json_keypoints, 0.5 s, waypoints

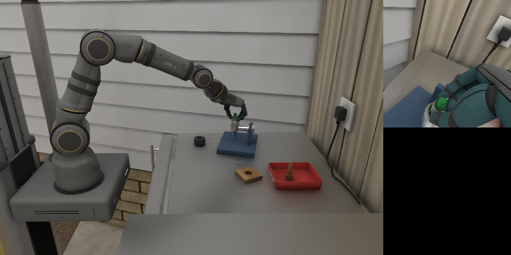R 559 204 119, 8 41 -91, 99 -12 3, 15, tips 13 26 105, 18 56 105, 4 53 106. Base. Camera 423 -787 501, -2 92 -39, 100 1 -1
{"arm": {"points": [550.1, 155.5, 227.8, 541.8, 206.4, 118.1, 576.8, 202.0, 119.1], "thumb": [13.2, 26.3, 104.8], "index": [17.8, 55.9, 105.2], "middle": [3.6, 52.7, 105.5]}, "base": [0.0, 0.0, 0.000]}

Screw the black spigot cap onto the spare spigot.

{"arm": {"points": [544.2, 158.8, 269.5, 513.3, 204.1, 156.9, 585.4, 204.2, 160.2], "thumb": [13.1, 7.4, 104.8], "index": [17.9, 73.8, 105.3], "middle": [3.6, 71.4, 105.6]}, "base": [0.3, 0.1, 0.000]}
